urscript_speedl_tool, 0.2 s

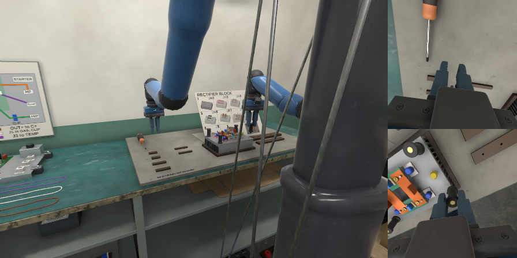R 287 245 919, 0 100 3, 99 0 11, 20. L -203 280 942, 0 100 0, 91 0 42, 18. Base. Camera 386, 0 28 96, 100 1 0

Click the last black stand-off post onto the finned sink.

speedl(in_tool([-0.039, -0.051, 0.041, 0.00, -0.07, -0.22]), a=5) # right
rq_move(227) # right
speedl(in_tool([0.000, 0.000, 0.000, 0.00, 0.00, 0.00]), a=5) # left
rq_move(206) # left
set_base([0.000, 0.000, 0.00])
